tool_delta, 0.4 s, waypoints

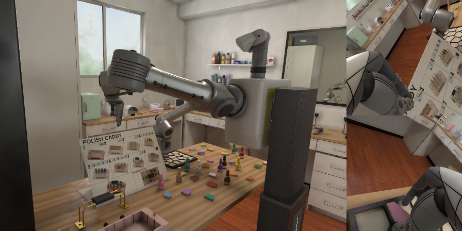R -43 545 1460, 0 100 2, 5 -2 100, 21, tips 14 25 134, 16 77 135, 7 47 80, -11 44 71. L -248 249 1059, 0 100 3, 6 3 -100, 0, tips 17 -40 134, 20 -53 135, 7 -47 74, -11 -44 65. Base. Camera 579, 1 19 98, 100 -3 0

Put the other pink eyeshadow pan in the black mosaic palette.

R500503382t500500500i501500500m500500499r500500500 L500497402t501497499i500498500m500500500r500500500 B500500500
